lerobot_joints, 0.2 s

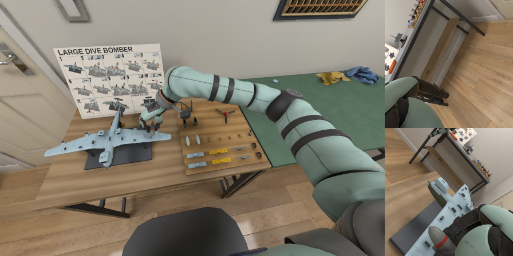R joints 79 35 -60 97 111 -70 -2, 448 61 954, 0 7 -100, -5 100 7, 5, tips 13 31 104, 19 50 105, 6 48 105. L joints -67 67 50 138 80 -109 129, 147 556 903, -21 -1 -98, -15 -99 5, 81, tips 13 10 103, 18 -89 104, 3 -90 105. Torso joints 223. Base. Camera 148 -13 1339, 59 -13 -80, -18 -98 3
{"right_j1.pos": 79.2, "right_j2.pos": 35.4, "right_j3.pos": -60.1, "right_j4.pos": 97.4, "right_j5.pos": 111.4, "right_j6.pos": -69.8, "right_j7.pos": -1.8, "right_grip.pos": 6, "right_thumb_x.pos": 13.1, "right_thumb_y.pos": 31.2, "right_thumb_z.pos": 104.0, "right_index_x.pos": 19.4, "right_index_y.pos": 49.5, "right_index_z.pos": 105.1, "right_middle_x.pos": 5.9, "right_middle_y.pos": 48.2, "right_middle_z.pos": 105.2, "left_j1.pos": -66.7, "left_j2.pos": 66.8, "left_j3.pos": 50.2, "left_j4.pos": 138.1, "left_j5.pos": 80.3, "left_j6.pos": -108.8, "left_j7.pos": 129.3, "left_grip.pos": 100, "left_thumb_x.pos": 12.7, "left_thumb_y.pos": 10.3, "left_thumb_z.pos": 103.3, "left_index_x.pos": 17.8, "left_index_y.pos": -89.1, "left_index_z.pos": 104.3, "left_middle_x.pos": 3.4, "left_middle_y.pos": -89.5, "left_middle_z.pos": 105.2, "t1.pos": 223.5, "forward.pos": 0.0, "left.pos": 0.0, "turn_left.pos": 0.0}

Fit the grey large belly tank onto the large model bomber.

{"right_j1.pos": 83.4, "right_j2.pos": 27.1, "right_j3.pos": -61.2, "right_j4.pos": 90.1, "right_j5.pos": 109.9, "right_j6.pos": -69.2, "right_j7.pos": -0.3, "right_grip.pos": 0, "right_thumb_x.pos": 14.0, "right_thumb_y.pos": 40.1, "right_thumb_z.pos": 100.9, "right_index_x.pos": 18.7, "right_index_y.pos": 45.7, "right_index_z.pos": 103.8, "right_middle_x.pos": 5.4, "right_middle_y.pos": 43.7, "right_middle_z.pos": 103.5, "left_j1.pos": -66.7, "left_j2.pos": 66.7, "left_j3.pos": 50.2, "left_j4.pos": 138.2, "left_j5.pos": 80.3, "left_j6.pos": -108.8, "left_j7.pos": 129.3, "left_grip.pos": 100, "left_thumb_x.pos": 12.7, "left_thumb_y.pos": 10.3, "left_thumb_z.pos": 103.3, "left_index_x.pos": 17.8, "left_index_y.pos": -89.1, "left_index_z.pos": 104.3, "left_middle_x.pos": 3.4, "left_middle_y.pos": -89.5, "left_middle_z.pos": 105.2, "t1.pos": 223.5, "forward.pos": 0.0, "left.pos": -0.1, "turn_left.pos": 0.0}
